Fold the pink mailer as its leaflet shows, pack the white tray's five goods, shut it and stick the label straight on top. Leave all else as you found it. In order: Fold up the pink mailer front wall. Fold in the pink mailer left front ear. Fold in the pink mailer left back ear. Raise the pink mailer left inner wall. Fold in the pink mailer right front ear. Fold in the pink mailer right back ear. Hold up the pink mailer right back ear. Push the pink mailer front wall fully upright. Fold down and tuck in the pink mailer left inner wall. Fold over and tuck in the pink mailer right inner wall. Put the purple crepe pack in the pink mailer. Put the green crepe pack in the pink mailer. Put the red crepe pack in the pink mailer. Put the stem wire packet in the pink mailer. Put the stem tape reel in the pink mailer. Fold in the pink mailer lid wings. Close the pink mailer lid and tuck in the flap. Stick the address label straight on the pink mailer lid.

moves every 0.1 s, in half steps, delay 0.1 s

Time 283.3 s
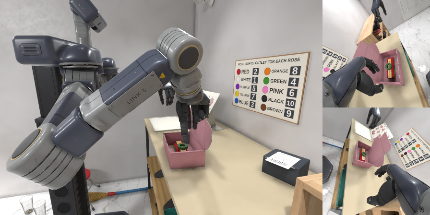C512 R519540359509599505531492595069t515506625i524589625m506591625r491540566l479539560e450535316 L506540471510599497448507585039t515480624i524427626m506425625r490460566l479461559e456532551

R540498591508446481500t500512500i500487500m500488500 L547498527496554479500t500496499i499504499m500503499r500499498l500500498
R540498591508448481500t500510500i500494500m500489500e579496533 L547498527496554479500t500499500i500502500m500501500r499500500l500500501
R540496591508448481500t501509499i500496500m500496499r499500499l500500499e578490537 L547500527496554479500t500495500i500503500m500502500r500500499l500500499
R540498591508448481500t500499500i500498500m500498500r499500500e581488545 L547500527496554479500t500499500i501500500m500500501r500500501l500500501
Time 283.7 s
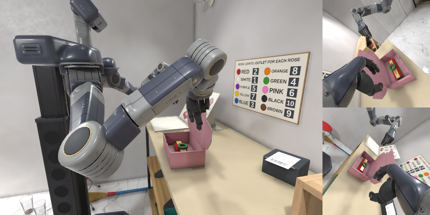C512 R529539380518597517490485598039t515520624i524574625m506575625r491540566l479539560e467535323 L517539477521597488487515598032t515477624i523430625m506429624r490459565l479461558e457537548

R540500587508446483500t500503500i500497500m500497500e581484551 L548500524498554480500t500501500i500498500
R540504577506446485500t501519495i499490498m500488497r500501498l500500498 L548504518500554484500i500498500
R538510559499448488500t500505500i500497500m500498500r500501500l501500500 L545512507503554490500
R536516538495450493500t500495501i500502500r500500501 L541516497507552495500
